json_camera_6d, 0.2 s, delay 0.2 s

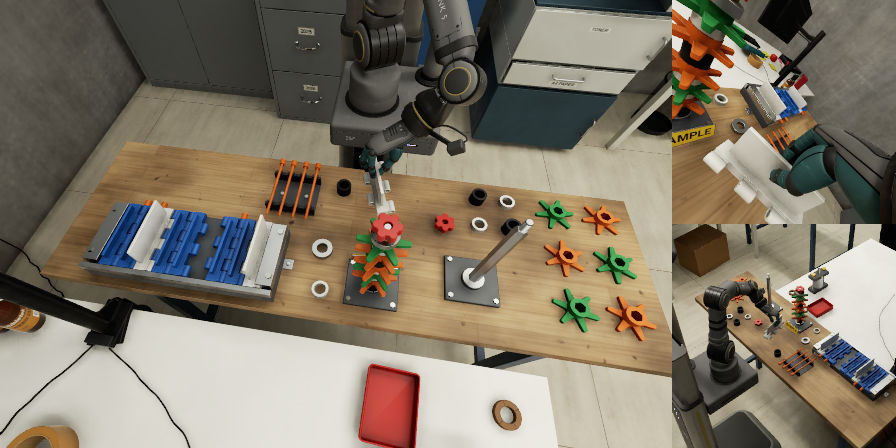R 84 -106 652, -8 52 85, -99 8 -14, 1, tips 13 34 103, 18 48 106, 4 48 104. Base. Camera 652, 0 -51 -86
{"arm": {"position": [0.084, -0.106, 0.652], "rotation": [0.143, 0.852, -0.504, -0.987, 0.084, -0.138], "gripper": 0.001, "thumb": [0.013, 0.034, 0.103], "index": [0.018, 0.048, 0.106], "middle": [0.004, 0.048, 0.104]}, "base": [0.000, 0.000, 0.000]}

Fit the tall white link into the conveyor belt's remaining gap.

{"arm": {"position": [-0.023, -0.122, 0.656], "rotation": [0.074, 0.850, -0.522, -0.992, 0.011, -0.122], "gripper": 0.000, "thumb": [0.014, 0.049, 0.097], "index": [0.017, 0.040, 0.104], "middle": [0.004, 0.042, 0.101]}, "base": [0.000, 0.000, 0.000]}
